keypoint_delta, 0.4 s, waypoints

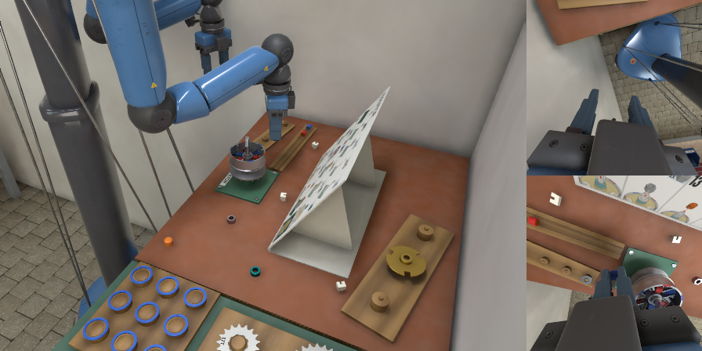R 38 594 934, 1 100 -1, 6 -1 -100, 12. L -134 529 1168, 1 100 0, -76 1 -65, 49. Base. Camera 704, 1 62 79, 100 -1 0

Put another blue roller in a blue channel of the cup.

R475477476491500490511500504 L500500500 B500500500
